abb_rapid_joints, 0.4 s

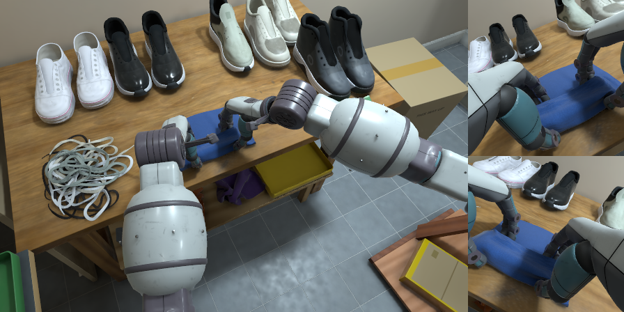R joints 51 21 -44 84 26 -57 41, 795 -18 788, 2 26 -97, 100 9 4, 40, tips 22 28 153, 30 89 155, 6 88 155. L joints 41 14 -20 85 25 -62 17, 800 98 787, 1 -26 -97, -99 10 -4, 58, tips 23 -16 153, 30 -94 155, 6 -95 154. Torso joints 521. Base. Camera 310 221 1495, 50 -25 -83, -43 -90 1
T_ROB_R: MoveAbsJ [51.0,21.2,-44.3,84.4,25.6,-56.6,40.9], vmax, fine, tool0;
T_ROB_R: g_MoveTo 40.4;
T_ROB_R: Set_thumb [22.1,27.7,152.8];
T_ROB_R: Set_index [29.8,88.6,154.9];
T_ROB_R: Set_middle [5.6,88.4,154.7];
T_ROB_L: MoveAbsJ [41.5,13.6,-19.6,84.7,24.7,-62.3,16.7], vmax, fine, tool0;
T_ROB_L: g_MoveTo 57.7;
T_ROB_L: Set_thumb [22.6,-16.3,153.4];
T_ROB_L: Set_index [29.7,-93.7,154.9];
T_ROB_L: Set_middle [6.0,-95.0,154.3];
Set_torso [520.8];
Set_base [0.0,0.0,0.0];

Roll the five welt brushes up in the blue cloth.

T_ROB_R: MoveAbsJ [51.0,21.2,-44.3,84.4,25.4,-56.4,40.9], vmax, fine, tool0;
T_ROB_R: g_MoveTo 38.5;
T_ROB_R: Set_thumb [21.2,28.4,152.7];
T_ROB_R: Set_index [29.8,86.3,154.5];
T_ROB_R: Set_middle [5.7,87.3,154.2];
T_ROB_L: MoveAbsJ [41.2,13.6,-19.6,84.9,24.4,-61.6,16.7], vmax, fine, tool0;
T_ROB_L: g_MoveTo 41.4;
T_ROB_L: Set_thumb [22.2,-24.1,152.3];
T_ROB_L: Set_index [29.7,-88.1,154.1];
T_ROB_L: Set_middle [6.0,-90.6,154.2];
